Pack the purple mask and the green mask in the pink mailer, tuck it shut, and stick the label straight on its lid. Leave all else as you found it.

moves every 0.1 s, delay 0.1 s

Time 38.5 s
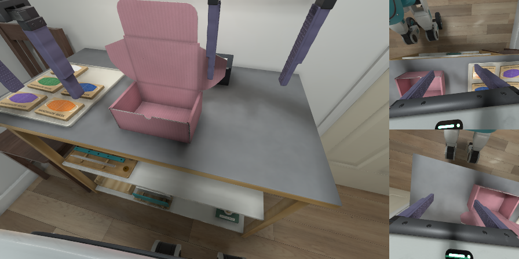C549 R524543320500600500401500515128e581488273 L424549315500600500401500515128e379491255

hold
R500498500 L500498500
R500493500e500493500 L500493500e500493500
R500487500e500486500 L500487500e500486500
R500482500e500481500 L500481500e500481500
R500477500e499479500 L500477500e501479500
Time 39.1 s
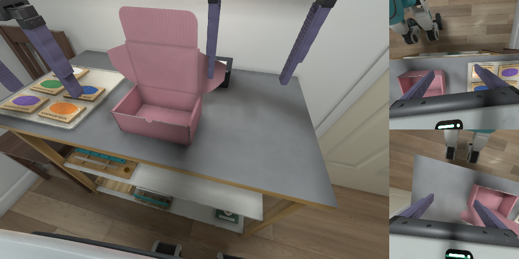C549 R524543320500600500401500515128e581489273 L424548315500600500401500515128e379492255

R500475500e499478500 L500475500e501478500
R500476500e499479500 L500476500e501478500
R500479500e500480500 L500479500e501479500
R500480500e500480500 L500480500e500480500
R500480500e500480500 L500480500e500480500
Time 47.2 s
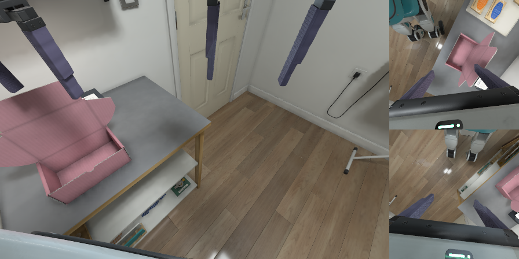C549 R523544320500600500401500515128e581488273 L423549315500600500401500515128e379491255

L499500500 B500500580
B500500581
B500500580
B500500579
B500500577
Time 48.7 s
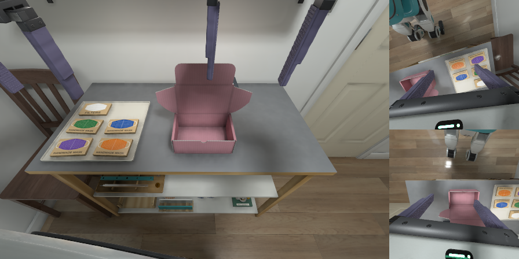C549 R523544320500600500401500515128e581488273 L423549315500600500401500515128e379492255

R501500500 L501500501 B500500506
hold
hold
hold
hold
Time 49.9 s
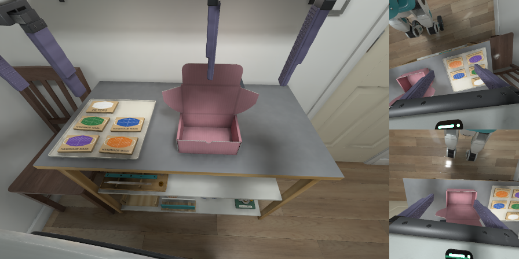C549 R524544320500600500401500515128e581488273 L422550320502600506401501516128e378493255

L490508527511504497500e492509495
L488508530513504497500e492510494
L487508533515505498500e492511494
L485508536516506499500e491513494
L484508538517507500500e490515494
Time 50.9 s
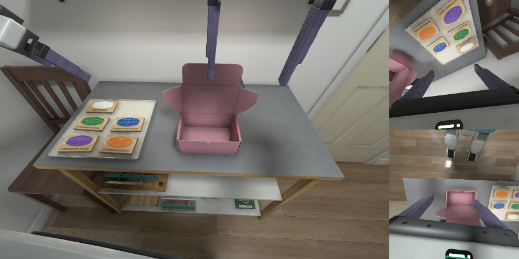C549 R524543320500600500401500515128e581488273 L408558354512584554408489538128e369507249

L483494538527513513500e491523495
L488492535527515515500e492524496
L495490530528517517500e493525497
L505490524529519518500e494525498
L516491518529520520500e496524502
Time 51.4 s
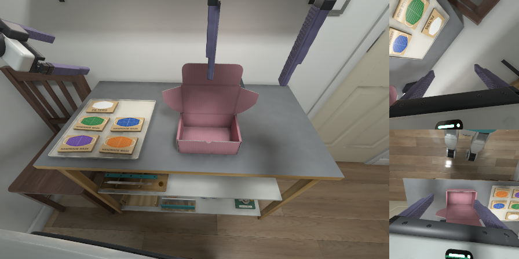C549 R524543320500600500401500515128e581488273 L399555376517549586431444545128e364519247

L526493510530521521500e497528504
L538494501530522521500e497529504
L547493493532524521500
L545489487533523524500
L533484485533519527500
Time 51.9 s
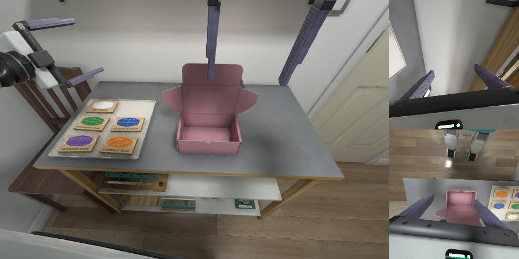C549 R524544320500600500401500515128e581489273 L413552380540512591473407525128e363534249

L522481484532516529500
L517488483530515530500
Re499500500 L517498481528516530500e501504505
L517509479525517531500e501502506
L517517475527519535500
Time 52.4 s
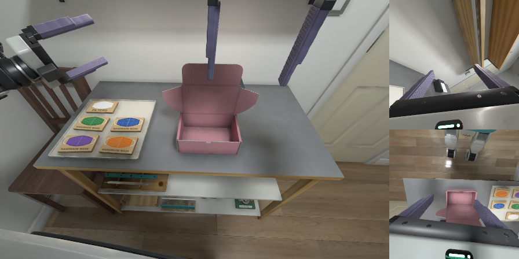C549 R524544320500600500401500515128e581489273 L428545372568493573525409468128e363539251

L511528476522518533500
L505535478518517531500
Re500500499 L498539479516518531500e502500507
L491543480513518530500e501498507
L484546481511518531500e501498507
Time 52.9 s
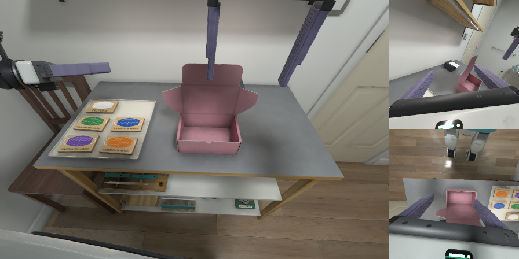C549 R524544320500600500401500515128e581488273 L434561359587520545549460422128e364540254

L478546482508516530500
L473542484506515528500
L468539486504514526500
Re499500500 L464535487502513525500e502497507
L461531487500512524500e501495506
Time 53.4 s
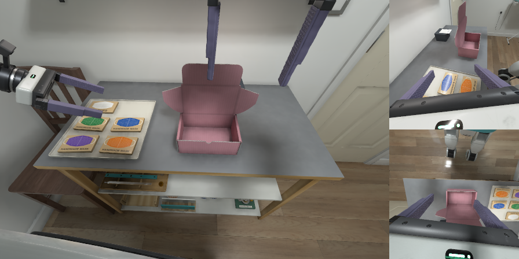C549 R524544320500600500401500515128e581488273 L421585349576560525533498406128e365540257

L460525488499511522500e502497505
L461522488498509520500e501499505
L462517489497508519500e500498504
L464513490497507517500e501497504
L467509492497506514500e501498503
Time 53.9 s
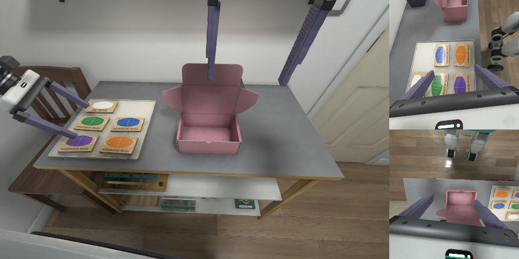C549 R524544320500600500401500515128e581488273 L399598342549586510513505401128e366538260

L471507492497504512500e500498503
L475504493497503511500e500498502
L480502494498503509500e500498502
L485502495498502506500e500499501
L490502497498501504500e501500501
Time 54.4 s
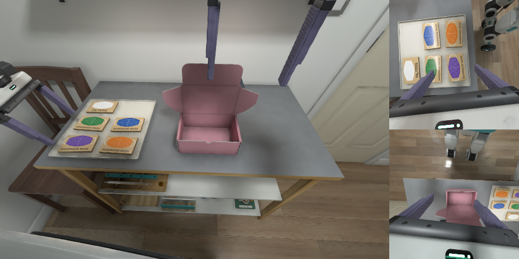C549 R524544320500600500401500515128e581488273 L384601338530595502503501400128e366537261

L495501499499501503500e499500501
Le500499500
L500499500
hold
hold
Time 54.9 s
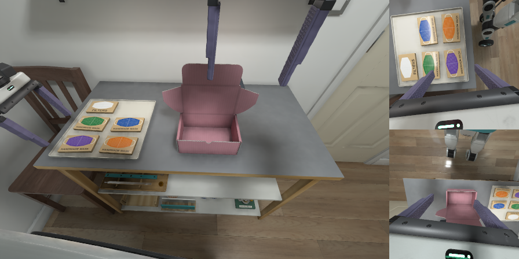C549 R524544320500600500401500515128e581488273 L381602337526597500502500400128e366537261

L503509500500500500483
L506519500500500500462
L508528501500500499500
L510532501500500499463
L509532500
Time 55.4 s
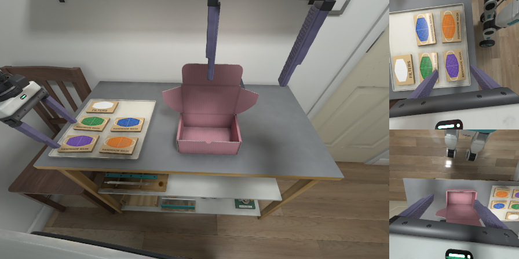C549 R524544320500600500401500515128e581488273 L384611337526596500502500400092e366538262

L508528500
L506522500
L504515500
L502508500
hold
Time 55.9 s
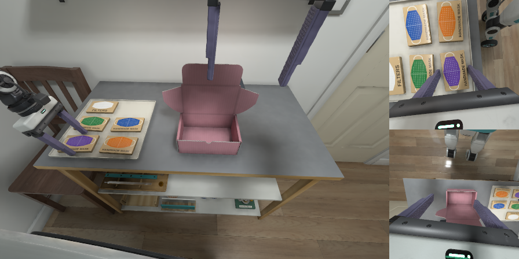C549 R524544320500600500401500515128e581488273 L388623337526596500502500400088e367540264

hold
L500499500501500500484
hold
hold
hold
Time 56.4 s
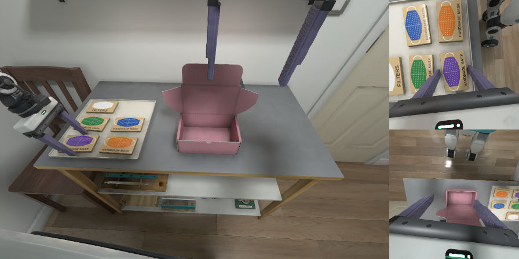C549 R524544320500600500401500515128e581488273 L388623337526596501502501400088e367540264

hold
hold
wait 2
R504502500500504500495 L502492500
R508505500500509500486 L504483500
R512507500500513501500 L510473500
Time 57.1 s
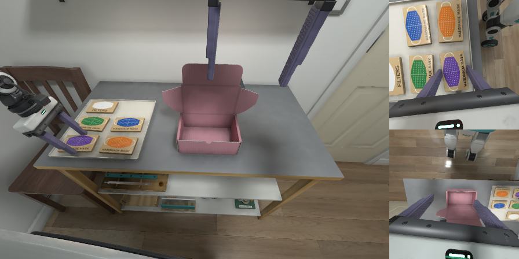C549 R524544320500600500401500517128e582488273 L388622337526596501502501400077e367540263

R514508500499515501477 L517468500
R515509499499516500500 L529472501
R515509499500517500492 L540480502500501500500
R516508500500517501500 L546486503
R516508500499517501491 L549489503500501499500e506496516
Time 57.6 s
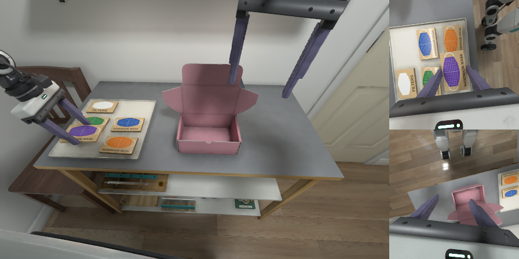C549 R531548320499600499409499541097e588489271 L398609338526597501502501400077e367538264

R516509500499517500500 L550490503500501499500e508496517
R515509500500517500491 L550490503501502500500e510497519
R515509499500517500500 L550490502e512498521
R515508499500516501491 L550490502501501499500e514498522
R515509500499516501500 L550491502501501499500e516497523
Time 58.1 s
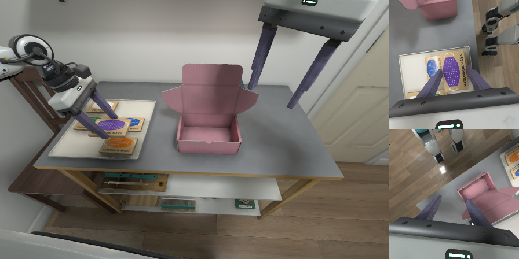C549 R540553320498600499430499571079e595490267 L428602340525597502499502400077e372537274

R516509500499517500491 L550491503
R515509500500517500500 L550492503501501499500
R515509500500517500491 L550493502
R516509500499517500500 L550495502501501500500
R515509500499516501491e508500492 L551498502
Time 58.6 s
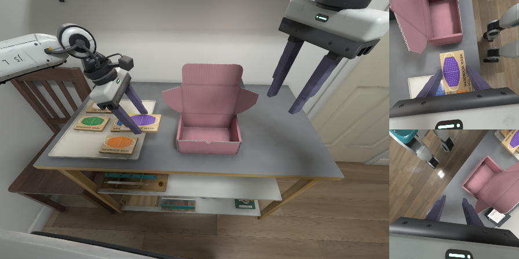C549 R549558320497600499456499590052e601492264 L456598341526596503498503400077e383535288

R515509500500516501500 L551500502
R516508500500517500492 L550500501e535497524
R516508500500517500500 L550501501e535497521
R515509500500516500495 L551502502e537497519
R512508500499514500500 L551502501
